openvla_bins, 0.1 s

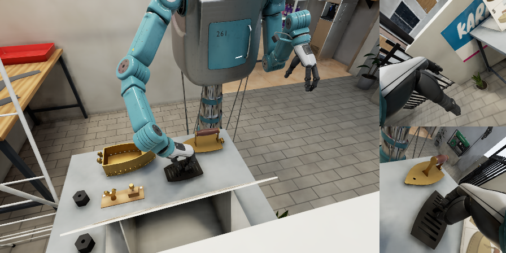R -24 147 736, 1 76 64, 94 -22 25, 3, tips 15 36 124, 21 54 125, 4 55 125. L 431 -180 791, 1 76 65, -37 -60 71, 96, tips 15 12 123, 21 -106 124, 4 -106 125. Base. Camera 618, -1 -76 -65

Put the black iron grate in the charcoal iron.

128 127 127 128 130 130 0 128 128 128 128 128 128 128 128 128 128 128 128 128 128 128 255 128 128 128 128 128 128 128 128 128 128 128 128
